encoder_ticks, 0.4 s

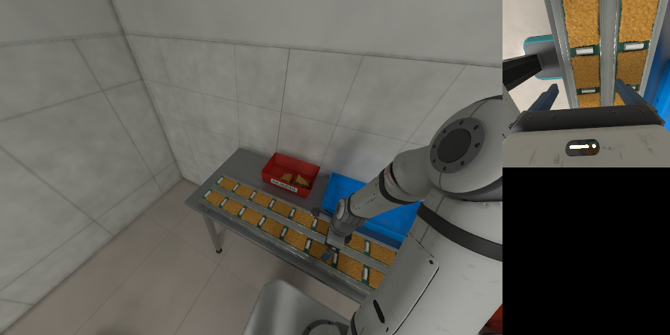R joints -12 19 142 0 19 101, 374 65 131, -1 0 -100, 100 0 -1, 110. Torso joints 597. Base. Head 29 44. Camera -5 191 792, 63 36 -69, 49 -87 0
1917,2267,3663,2053,2270,3199,110,597,0,0,2048,2383,2544

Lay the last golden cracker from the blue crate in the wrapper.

1917,2150,3639,2051,2410,3202,110,596,0,0,2048,2383,2544
